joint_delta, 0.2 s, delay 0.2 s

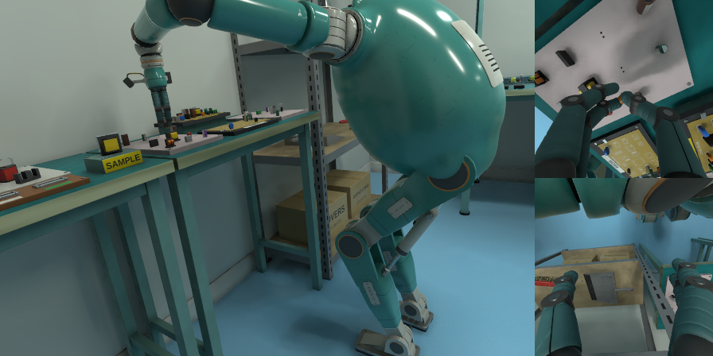R joints 53 110 40 135 -30 113 166, 220 -283 1036, 1 -1 -100, 0 100 -1, 126, tips 0 -75 146, 12 74 147, -12 74 147. L joints 119 100 -88 95 -76 86 -10, 506 448 864, 1 0 -100, 86 -51 1, 0, tips 0 5 143, 12 -15 147, -12 -9 145. Torso joints 331. Base. Camera -321 1001 949, 62 -73 -29, -78 -61 -12

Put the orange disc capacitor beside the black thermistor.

R500500500500500500500500 L526498532728506495690500t500492496i500501500m500512495 B500500500
